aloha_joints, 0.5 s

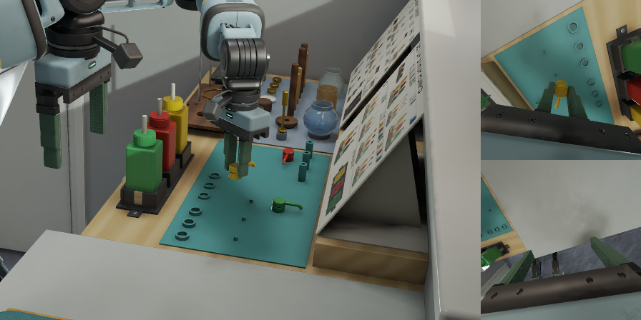R joints 138 53 -85 109 -70 106 -121, 443 -263 308, 0 0 -100, 0 -100 0, 110. L joints 128 28 -109 90 100 -76 -63, 547 140 113, 1 -1 -100, -85 53 -1, 25. Torso joints 408. Base. Camera 887 -1062 717, -24 87 -43, 95 30 6
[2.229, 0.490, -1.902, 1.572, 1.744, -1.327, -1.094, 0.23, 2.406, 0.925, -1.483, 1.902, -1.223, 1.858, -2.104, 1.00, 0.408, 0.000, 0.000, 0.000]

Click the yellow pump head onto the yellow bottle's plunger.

[2.438, 0.790, -1.980, 1.964, 1.792, -1.360, -0.093, 0.14, 2.411, 0.923, -1.481, 1.900, -1.220, 1.863, -2.103, 1.00, 0.407, 0.000, 0.000, 0.000]
